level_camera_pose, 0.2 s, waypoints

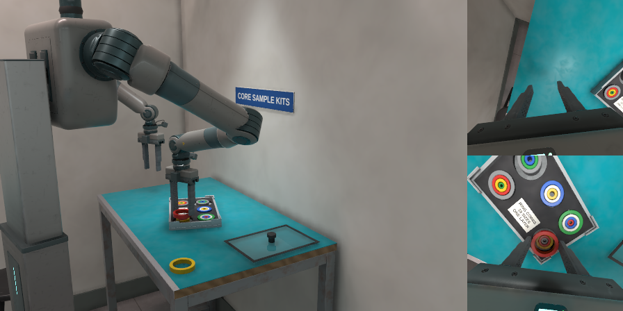R -198 554 1494, 0 100 0, 81 -1 -59, 72. L -388 484 1890, 0 100 0, 84 0 -55, 64. Camera 612, 0 22 98, 100 1 0
R451638623500600500581499441072 L403621722500600500584500445064

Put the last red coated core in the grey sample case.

R451640624500600500581499441060
